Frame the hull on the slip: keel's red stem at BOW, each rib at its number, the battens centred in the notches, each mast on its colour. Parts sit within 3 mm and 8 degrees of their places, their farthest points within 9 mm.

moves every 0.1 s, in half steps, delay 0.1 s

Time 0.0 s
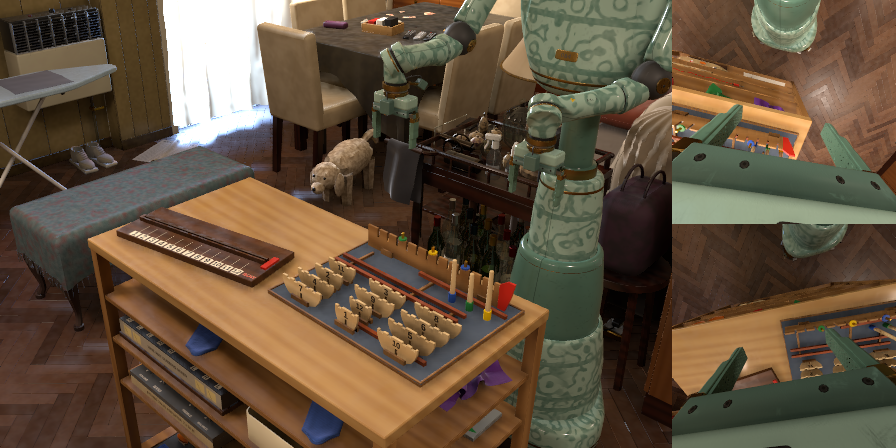C528 R540683706500600500573500432110e587628761 L623702657500600500573500431110e690634680

hold
Le505500483
Le512498457
L500498500e515494442
R502498500 Le512490437
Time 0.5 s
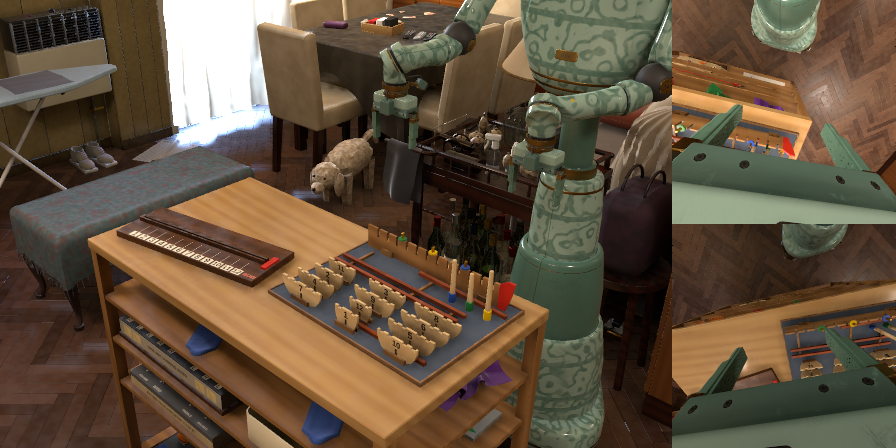C528 R540683706500600500573500432110e587628761 L623702657500600499573499431110e691634676

Le507486433
Le504482434
Le500478435
L500500502e496474438
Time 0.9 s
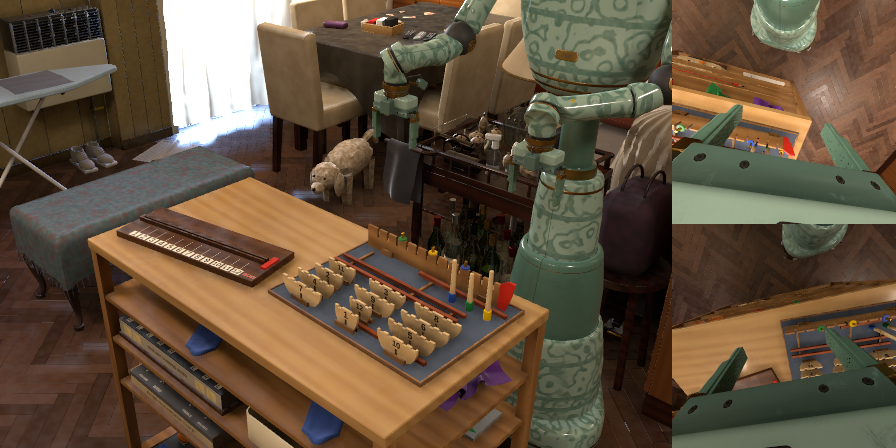C528 R540683706500600500573500432110e587628761 L623702657500600499573499432110e693631662

Le491470441
Le487466443
L504494497e488468449
L507482493e501478463
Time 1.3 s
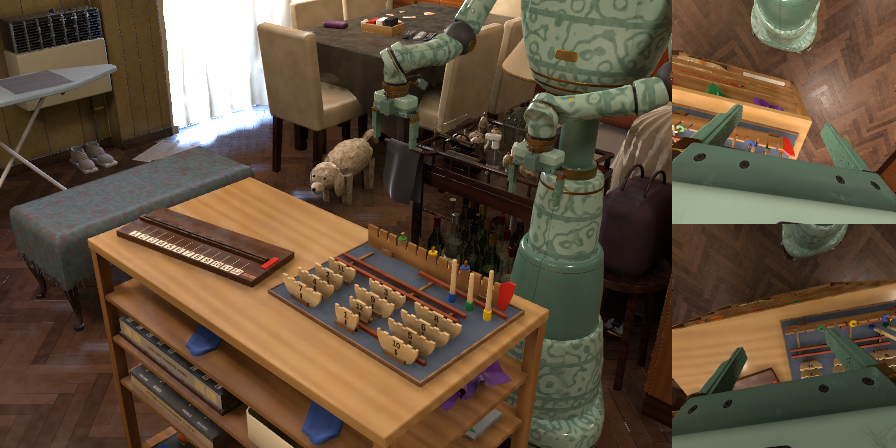C528 R540683706500600500573500432110e587628761 L623702657500600499573499432110e691625649

L512466488
L519446480
L523430471
L526418464
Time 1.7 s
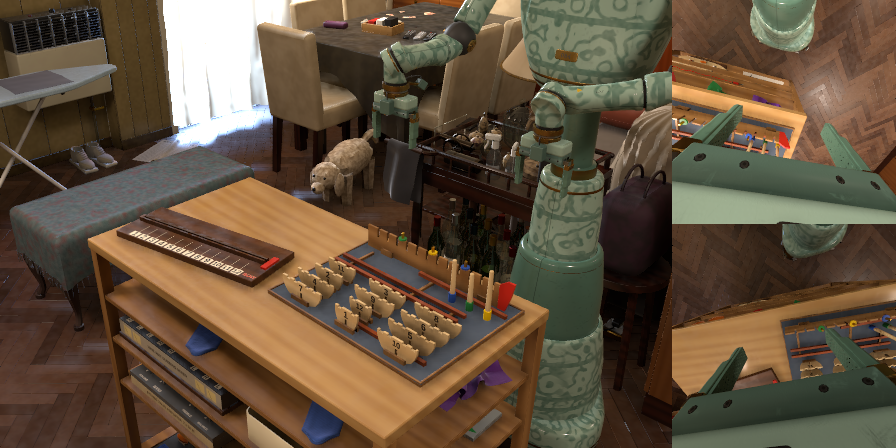C528 R540683706500600500573500432110e587628761 L626692654500600500573500432110e694621641

L527412462
L529410462
L529408462
L529408462
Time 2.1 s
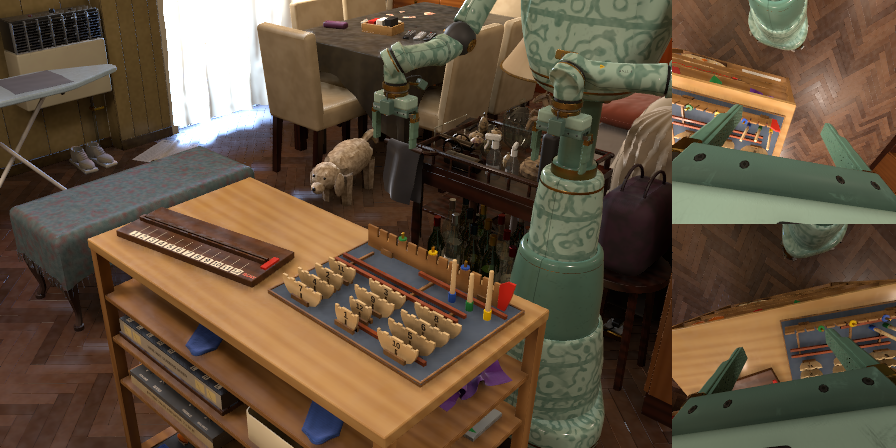C528 R540683706500600500573500432110e587628761 L632673645500600500573500432110e702614631

L527410462
L527412462
L529408460
L529408460
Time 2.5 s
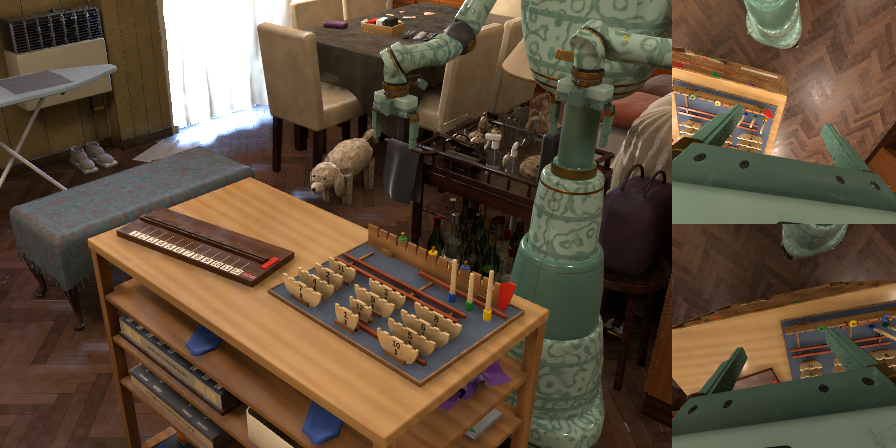C528 R540683706500600500573500432110e587628761 L638653637500600500573500432110e708603621

L527410462
L528410464
L528412464
L526418464
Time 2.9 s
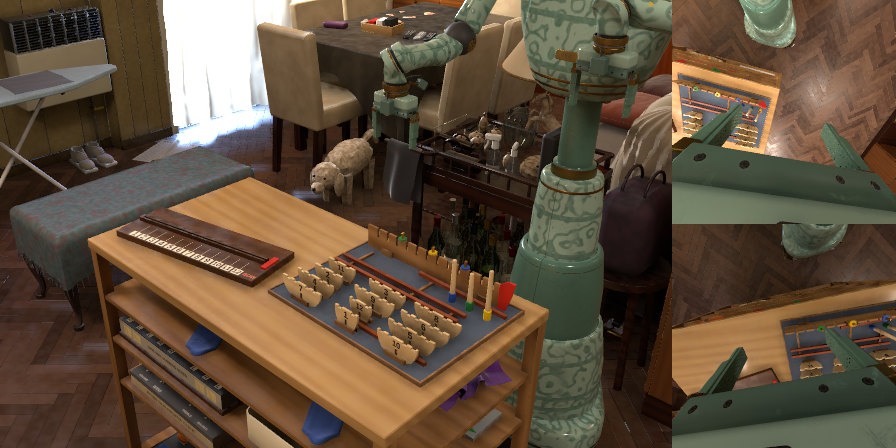C528 R540683706500600500573500432110e587628761 L644634629500600500573500432110e714589614

L521430471
L514450479e511474494
L509468486e506486497
L505486495
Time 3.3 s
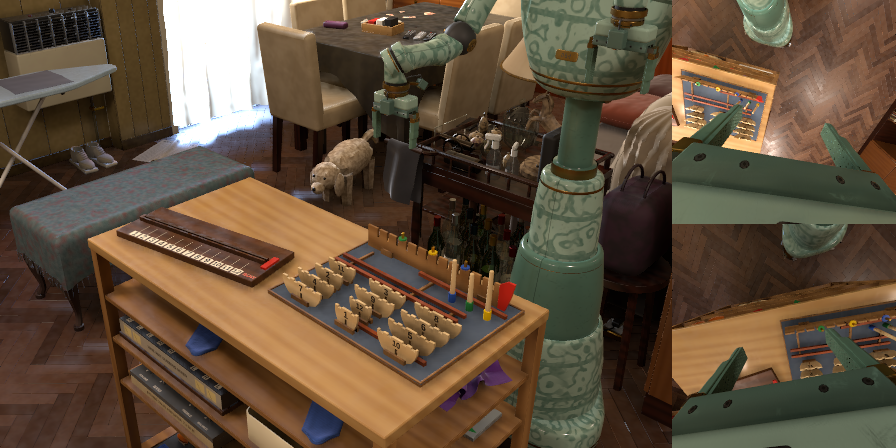C528 R540683706500600500573500432110e587628761 L649620623500600500573500432110e718579611

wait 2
L500500500
R500500500
R499502496498502502500
R498502492497504505500
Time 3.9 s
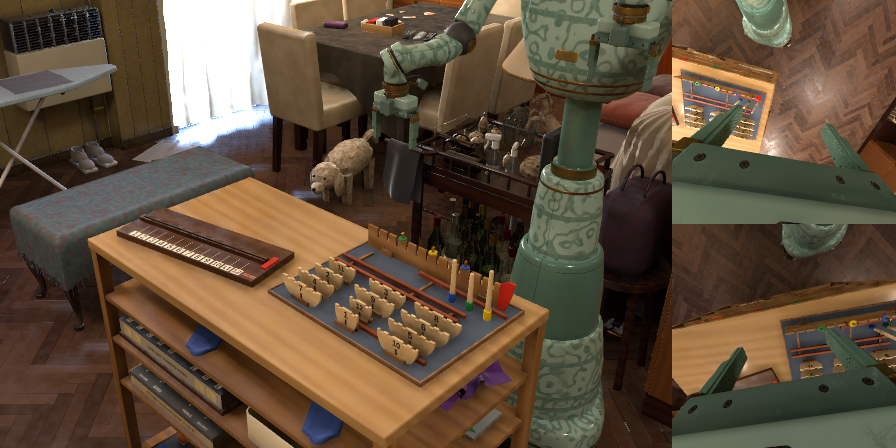C528 R540683706500600500573500432110e587629761 L649619623500600500573500432110e719578610

R499504486497506507500
R498508480495506507500
R495510474492508512500
R494510469489510514500
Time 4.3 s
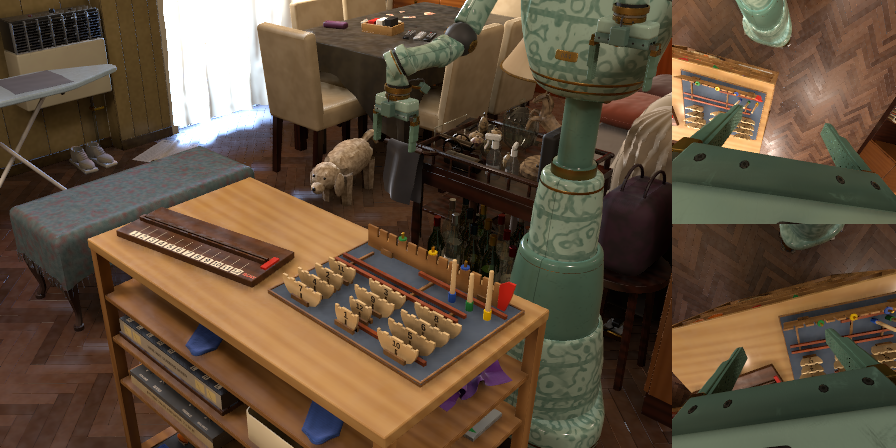C528 R540685703496600497570501429110e588629761 L649619623500600500573500432110e719578610

R495510462487510517500
R494510456483510520500
R494508450480510522500e506502501
R495506442478508523500e506502501
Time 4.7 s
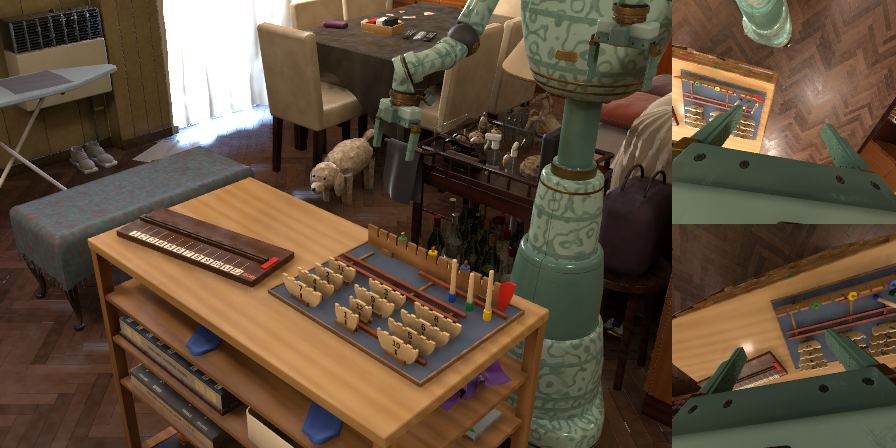C528 R538687694483598489564502423110e590630760 L649619623500600500573500432110e719578610

R496502436474506525500e510504498
R500494427468502526500
R507486419465496527500
R516478413461492528500
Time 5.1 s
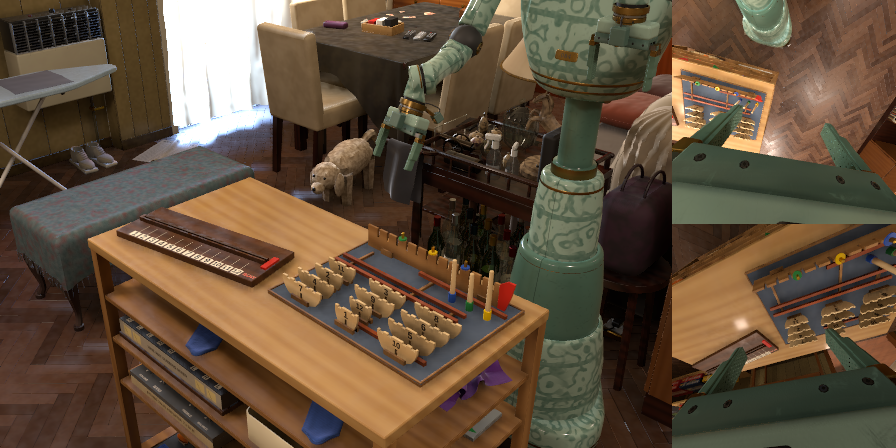C528 R537688680464589472560499420110e592630759 L649619623500600500573500432110e718578610

R528464403457486529500e512504498
R542448390453476530500e505500495
R556424377451464532500e502498487
R575392363450452538500e493494477
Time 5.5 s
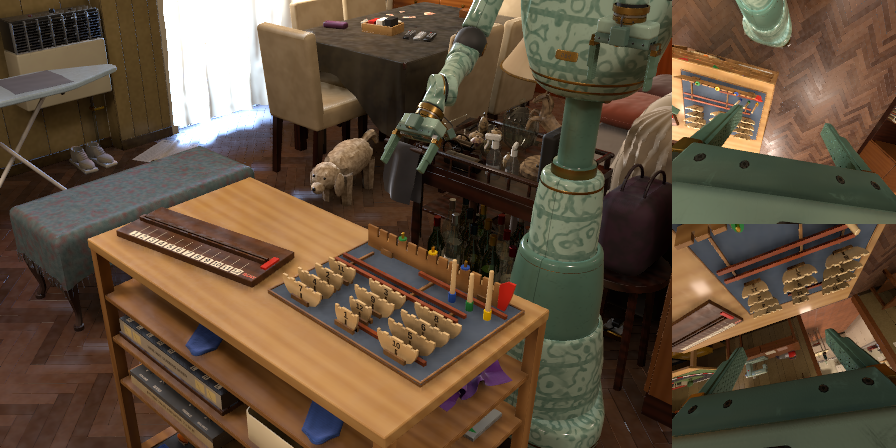C528 R543680658452566442570489430110e594631757 L649619623500600500573500432110e719578610

R601350346449436553500e480484461
R628302339449420573500e460468442
R654268348451410595500
R667274384456412608500
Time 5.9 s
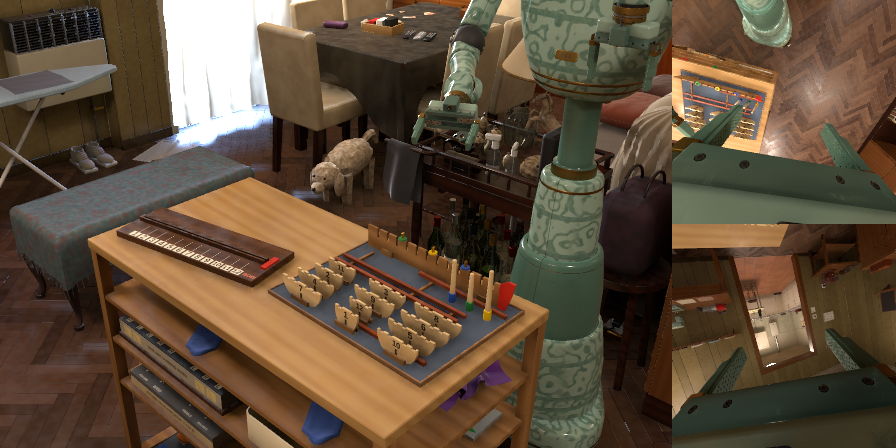C528 R564648626471521407596505472110e590627748 L649619623500600500573500432110e718578610

R669304428459418612500
R667346466461424614500
R658390498463428615500
R641436522467430614500e459402445
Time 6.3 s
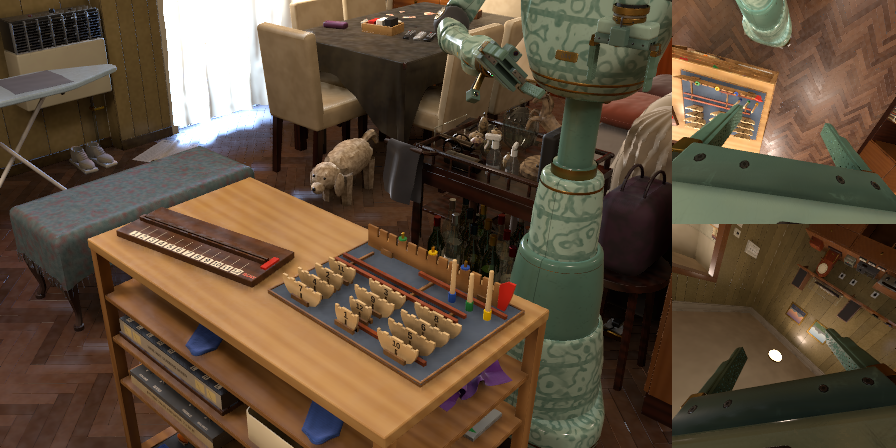C528 R600606607531492405563577513110e575610732 L649619623500600500573500432110e718578610

R609476536471434612500e467402454
R576506546476436609500
R537528552483440603500
R498540555489444602500
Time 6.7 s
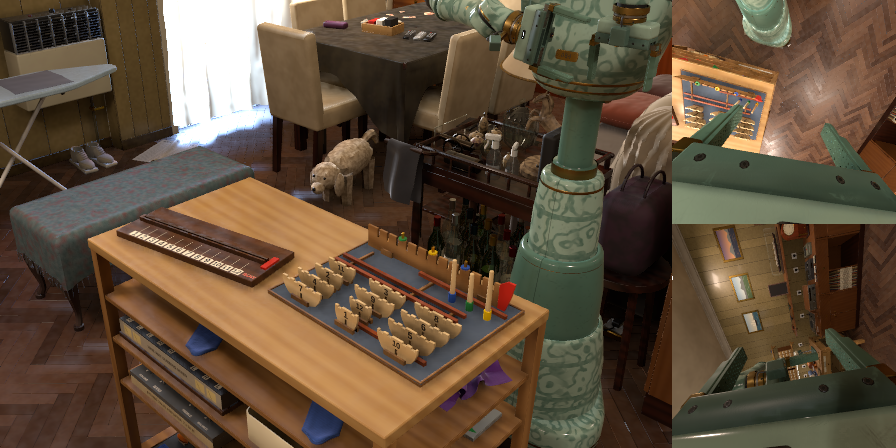C528 R625599614570519431478597504110e567588721 L649619623500600500573500432110e718578610

R466544555500448596500
R438544559511456589500e493400487
R420536562520464580500e498414492
R412524562525474568500e503424493
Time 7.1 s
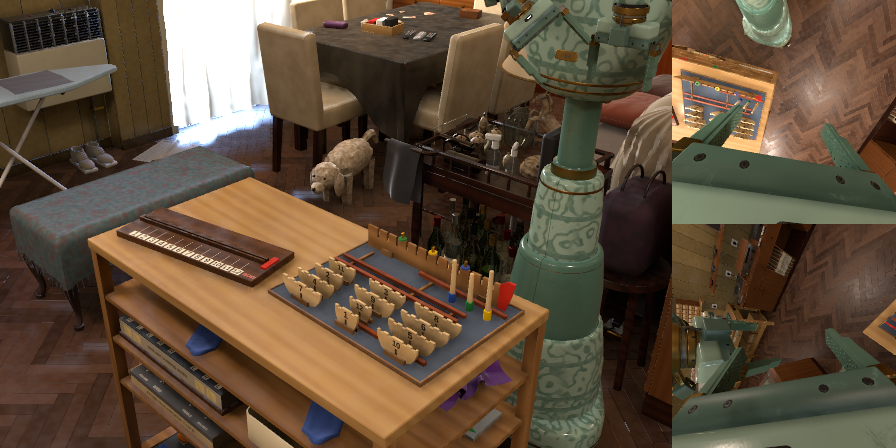C528 R619609626560568458421559483110e563565717 L649619623500600500573500432110e718578610

R413512558527486558500e505436495
R420504552530494547500e508444498
R430498548528500539500e509454496
R439492542523504534500e507464497
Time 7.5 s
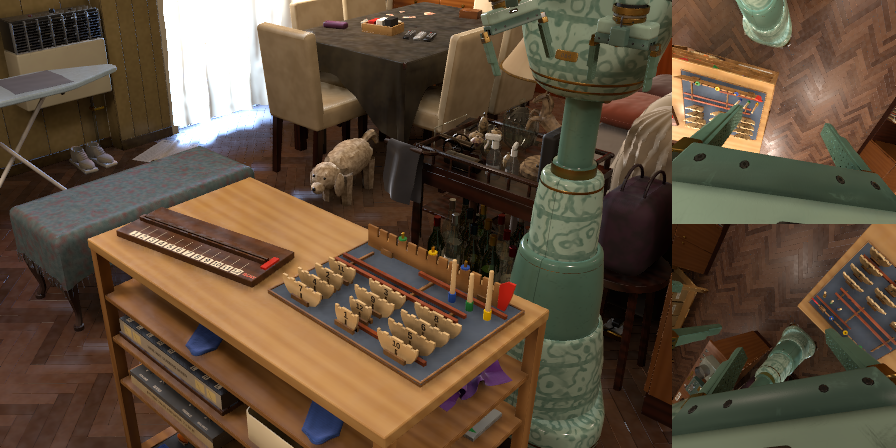C528 R601613638528594481405524480110e564551717 L649619623500600500573500432110e718578610

R450488536520506529500e508468498
R459488530517506523500e508474498
R470490524514504518500e507482497
R479490516509504513500
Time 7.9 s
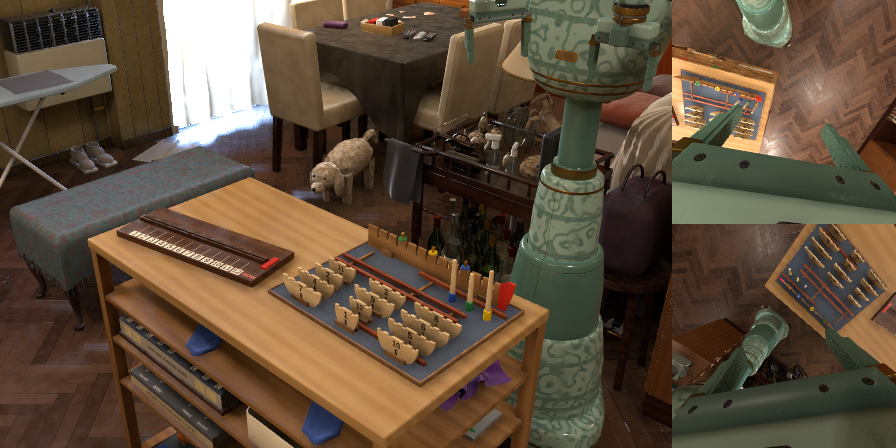C528 R589611646506600495401506487110e565544717 L649619623500600500573500432110e718578610

R486494511505504507500
hold
R498498502
hold
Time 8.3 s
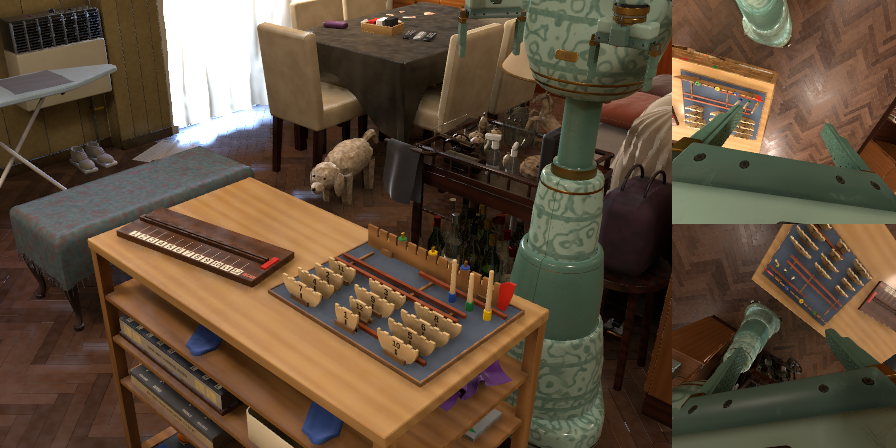C528 R586610649500600500401500489110e565542717 L649619623500600500573500432110e719578610

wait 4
R502498502
hold
hold
hold
R500502502 L500502502
R500512502e500512500 L500512502e501492496
R500524502e500524500 L500522500e503494493
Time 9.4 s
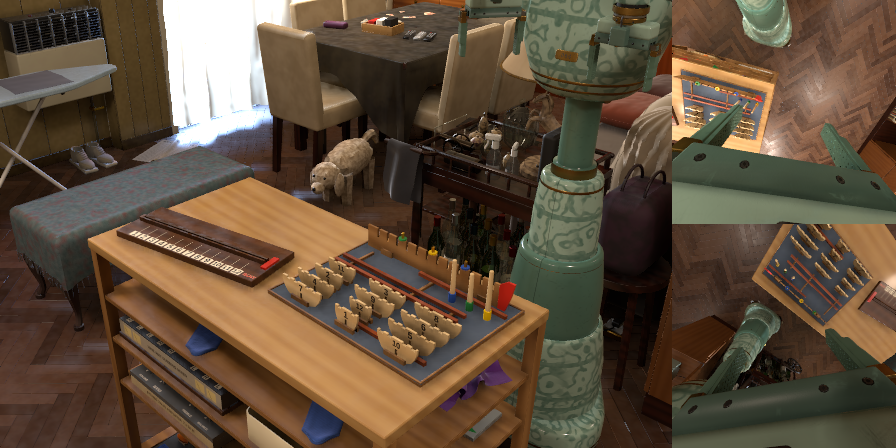C528 R586610649500600500401500489110e565542717 L649619623500600500573500432110e719578610

R500532500e500534500 L502532500e503506493
R500540500e500540500 L502540500e501518496
R500550500e500546498 L500550500e502528498
R500550502e500546498 L500550500e500530498
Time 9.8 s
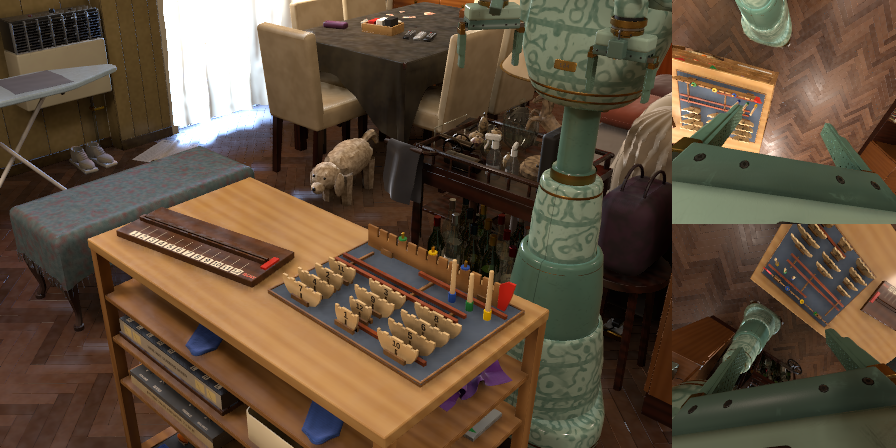C528 R586618649500600500401500489110e565549717 L649627623500600500573500432110e719579609

R500548502e500544500 L500546502e500532498
R500542502e500542500 L500542502e500534498
R502544500e500544500 L500544502e500534498
R502542500e500542500 L500544502e500534498
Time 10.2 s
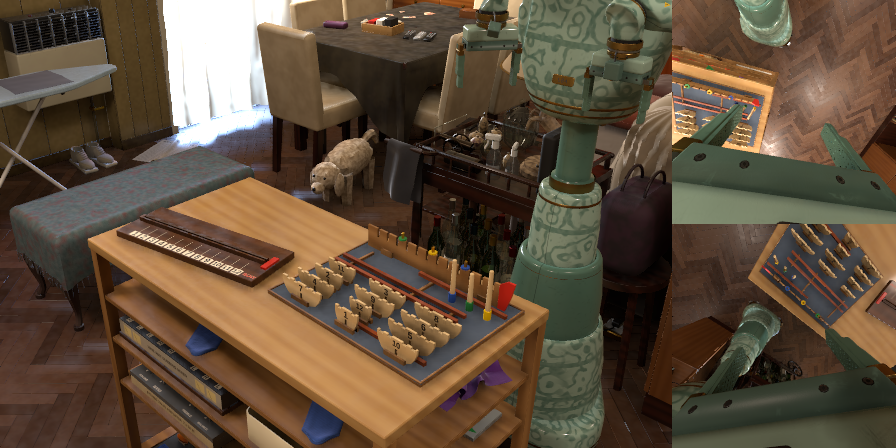C528 R586629649500600500401500489110e565559717 L649638623500600500573500432110e719587609

R500542502e500542500 L502542500e500536498
R500540502e498542500 L502540500e500536498
R500542502e500542500 L500542502e500536498
R500544500e500542500 L500542502e498536498
